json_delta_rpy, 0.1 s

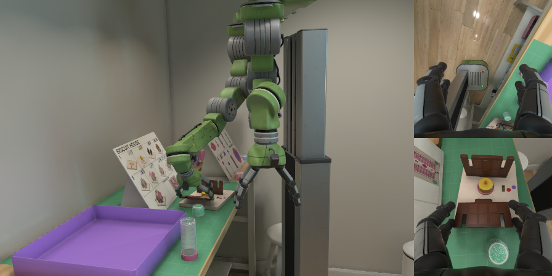R 309 14 62, -23 -63 -74, -94 35 0, 97, tips 19 -58 148, 18 54 149, -18 66 147, -18 -66 147. L 133 494 189, 0 0 -100, 100 1 0, 126, tips 18 74 147, 18 -74 147, -18 -74 147, -18 74 147. Base. Camera 309 1351 496, -4 -99 -16, -100 4 -3

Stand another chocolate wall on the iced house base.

{"right": {"position": {"x": -0.1, "y": -0.5, "z": 4.0}, "rotation": {"roll": 1.3, "pitch": -0.1, "yaw": 0.2}}}
